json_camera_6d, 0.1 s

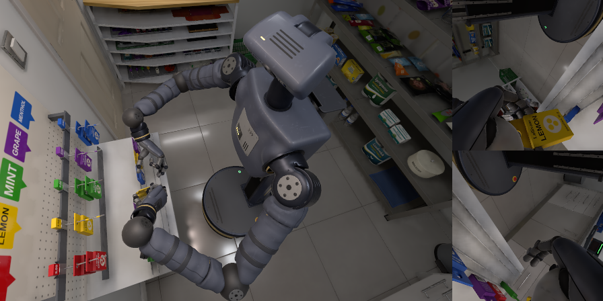R -310 86 822, -27 96 7, 87 21 45, 62, tips 15 8 124, 24 85 125, 6 85 126, -10 41 64, -22 40 58. L -282 150 715, -70 -23 68, -71 22 -66, 47, tips 15 -14 125, 24 -76 125, 6 -76 125, -10 -42 56, -22 -41 51. Base. Camera 948, 9 -47 -88
{"right": {"position": [-0.310, 0.086, 0.822], "rotation": [-0.421, -0.184, 0.888, 0.866, 0.211, 0.454], "gripper": 0.062, "thumb": [0.015, 0.008, 0.124], "index": [0.024, 0.085, 0.125], "middle": [0.006, 0.085, 0.126], "ring": [-0.010, 0.041, 0.064], "little": [-0.022, 0.040, 0.058]}, "left": {"position": [-0.282, 0.150, 0.715], "rotation": [-0.004, 0.948, 0.318, -0.715, 0.220, -0.664], "gripper": 0.047, "thumb": [0.015, -0.014, 0.125], "index": [0.024, -0.076, 0.125], "middle": [0.006, -0.076, 0.125], "ring": [-0.010, -0.042, 0.056], "little": [-0.022, -0.041, 0.051]}, "base": [0.000, 0.000, 0.000]}

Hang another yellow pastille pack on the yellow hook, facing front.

{"right": {"position": [-0.317, 0.083, 0.833], "rotation": [-0.293, -0.200, 0.935, 0.882, 0.321, 0.345], "gripper": 0.063, "thumb": [0.015, 0.008, 0.124], "index": [0.024, 0.085, 0.125], "middle": [0.006, 0.086, 0.126], "ring": [-0.010, 0.041, 0.066], "little": [-0.021, 0.040, 0.059]}, "left": {"position": [-0.294, 0.160, 0.704], "rotation": [0.120, 0.919, 0.374, -0.641, 0.360, -0.678], "gripper": 0.033, "thumb": [0.016, -0.026, 0.123], "index": [0.023, -0.070, 0.124], "middle": [0.007, -0.070, 0.124], "ring": [-0.011, -0.043, 0.055], "little": [-0.021, -0.041, 0.051]}, "base": [0.000, 0.000, 0.000]}
